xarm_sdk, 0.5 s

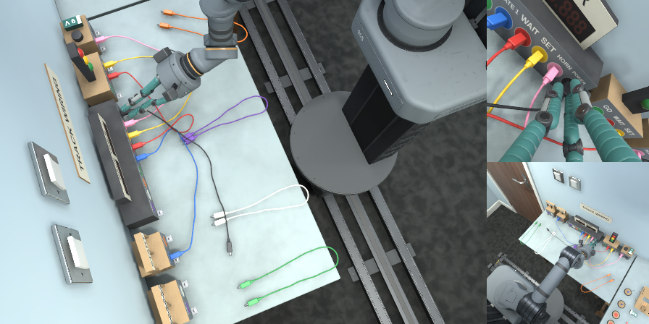R 691 -156 48, 88 0 -48, 48 0 88, 14. Base. Camera 575 348 1078, -10 -25 -96, -93 37 0
arm.set_servo_cartesian([690.8, -156.0, 48.4, 118.7, 0.2, 90.2])
arm.set_gripper_position(93)
base.move(0.0, 0.0, 0.0)

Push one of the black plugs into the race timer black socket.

arm.set_servo_cartesian([690.8, -156.0, 48.3, 118.7, 0.2, 90.2])
arm.set_gripper_position(193)
